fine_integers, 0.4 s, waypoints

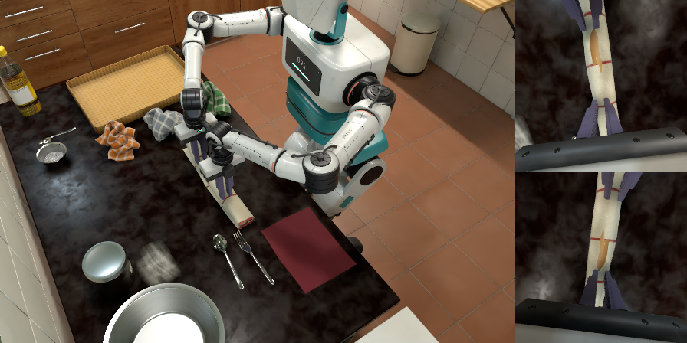R 487 -43 810, 0 0 -100, 100 9 0, 15. L 474 130 812, 0 0 -100, -100 -9 0, 16. Base. Camera 755 910 1897, -29 -57 -77, -89 45 0
48742,-4312,80972,21246,23137,-27,1532,47364,12957,81169,23142,-21219,-3,1551,0,0,0

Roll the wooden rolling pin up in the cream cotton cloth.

50213,-4296,80741,21228,23128,-9,1518,48725,13098,80874,23138,-21210,-23,1555,-9,0,0
